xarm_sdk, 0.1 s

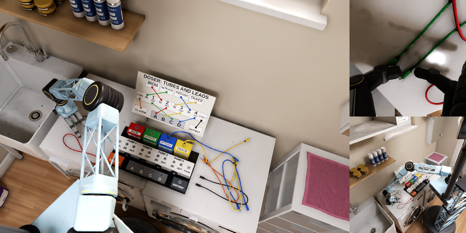R 384 697 15, -1 -10 -99, -15 -98 10, 24, tips 0 -25 158, 30 121 160, 0 23 160, -30 124 157. Base. Camera 169 -161 1401, 39 28 -88, 64 -76 5
arm.set_servo_cartesian([383.9, 697.1, 14.7, 174.2, -0.1, -8.8])
arm.set_gripper_position(137)
arm.move_thumb(0.0, -25.0, 157.8)
arm.move_index(30.3, 121.1, 160.2)
arm.move_middle(0.0, 22.8, 160.1)
arm.move_ring(-30.3, 124.4, 157.3)
base.move(0.0, 0.0, 0.0)

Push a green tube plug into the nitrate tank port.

arm.set_servo_cartesian([378.1, 696.5, 12.4, 174.3, 0.4, -9.8])
arm.set_gripper_position(139)
arm.move_thumb(0.0, -25.3, 158.0)
arm.move_index(30.3, 125.4, 156.0)
arm.move_middle(0.0, 22.9, 160.0)
arm.move_ring(-30.3, 124.6, 157.5)
base.move(0.1, 0.0, 0.0)
